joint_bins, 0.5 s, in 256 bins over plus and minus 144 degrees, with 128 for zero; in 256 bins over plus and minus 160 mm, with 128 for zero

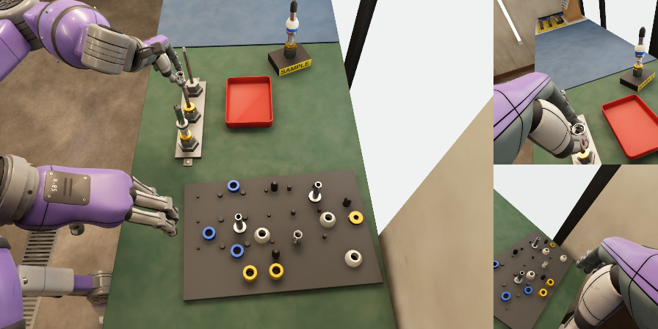R joints 135 30 -65 118 -96 111 -97, 417 -46 381, 0 0 -100, 100 0 0, 96, tips 15 -12 123, 21 106 124, 4 106 125, -13 107 122. L joints 100 69 -64 122 47 -113 127, 490 365 216, 35 -3 -94, -15 -99 -2, 5, tips 15 -32 125, 15 -60 126, 7 -44 65, -10 -42 57. Torso joints 438. Base. Camera 559 -249 806, 6 51 -86, 98 -18 -4

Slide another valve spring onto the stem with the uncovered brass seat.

128 128 128 128 128 128 128 255 128 128 128 128 128 128 128 128 128 128 128 128 126 135 130 130 130 130 127 0 128 128 128 128 128 128 128 128 128 128 128 128 128 128 128 128
